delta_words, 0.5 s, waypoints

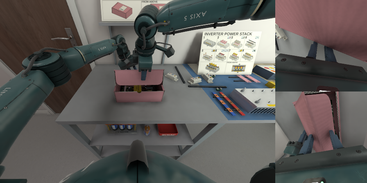R 26 224 379, 0 94 34, 0 34 -94, 47. L -14 314 506, 40 92 4, -92 40 1, 21. Base. Head 0 42. Camera 1183, 0 67 74, 100 0 0

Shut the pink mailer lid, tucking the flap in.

R right 1 down 31 near 10 tipaway 14 L right 1 down 1 near 1 tipaway 0 close 1 B500500500
